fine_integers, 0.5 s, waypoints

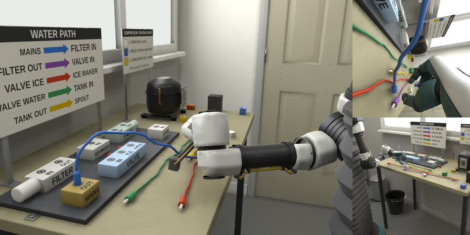R 278 -453 54, -51 -52 -69, 43 -84 33, 12, tips 15 28 124, 15 66 125, 6 44 74, -10 40 66, -21 39 59. Base. Camera 507 324 353, -19 -95 -26, -98 19 0
27823,-45333,5425,24842,4203,-8755,1239,1540,2760,12424,1520,6602,12539,649,4397,7381,-987,4018,6565,-2111,3930,5938,0,0,0

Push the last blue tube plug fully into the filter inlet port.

27328,-46858,1929,24810,4306,-8750,1242,1539,2729,12422,1476,6540,12529,643,4412,7362,-996,4031,6523,-2079,3934,5946,1,5,0
